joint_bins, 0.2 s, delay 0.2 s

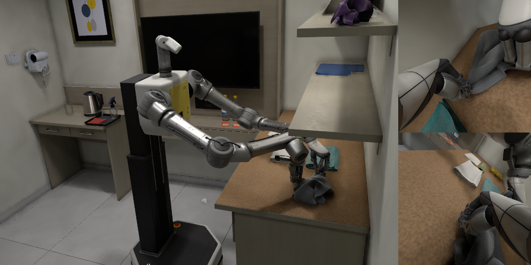R joints 60 25 -55 67 90 -66 -53, 700 -20 34, 0 0 -100, -7 100 0, 0, tips 19 49 131, 26 57 134, 6 60 135, -11 55 132. L joints 48 20 -35 68 38 -59 7, 803 110 36, 3 -1 -100, -86 50 -3, 0, tips 18 -45 135, 27 -56 136, 7 -59 135, -11 -51 131. Torso joints 745. Base. Camera 884 -1543 887, -37 86 -36, 93 37 -7

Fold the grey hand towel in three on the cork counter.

127 134 129 141 124 129 137 1 128 128 128 128 128 128 128 128 128 128 128 128 123 130 131 142 121 122 137 0 128 127 127 128 128 128 128 128 128 128 128 128 128 128 128 128
